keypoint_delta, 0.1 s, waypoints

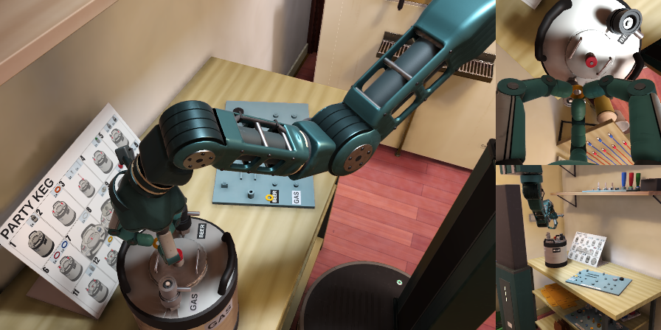R -134 573 364, 0 100 0, 100 0 1, 15, tips 0 -17 137, 13 8 137, -13 8 137. Base. Camera 1705, 0 73 68, 100 0 0

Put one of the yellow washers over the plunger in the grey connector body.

R507504453516499498486499501t500503498i496496496m504496497 B500500500
